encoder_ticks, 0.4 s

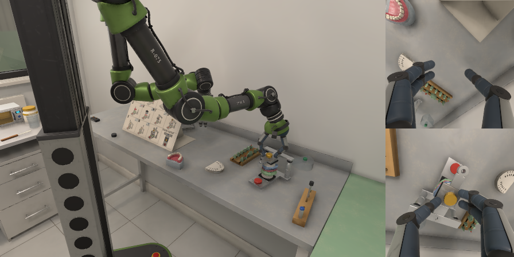R joints -17 24 68 -28 -69 -126, 628 -90 130, -8 4 -100, -85 52 9, 31, tips 0 -24 146, 12 24 147, -12 23 147. L joints -11 -6 110 -40 -95 -105, 439 224 161, 0 0 -100, 34 94 0, 56, tips 0 37 146, 12 -36 146, -12 -36 147. Torso joints 826. Base. Camera 111 -877 639, 22 88 -41, 97 -24 0
1849,2316,2819,1733,1260,610,31,0,-24,146,12,24,147,-12,23,147,1924,1977,3299,1596,971,848,56,0,37,146,12,-36,146,-12,-36,147,826,0,0,2048

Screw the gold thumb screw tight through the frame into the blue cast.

1876,2284,2863,1910,1381,242,31,0,-24,146,12,24,147,-12,23,147,1924,1977,3298,1595,971,848,56,0,37,146,12,-37,146,-12,-37,147,826,0,0,2048
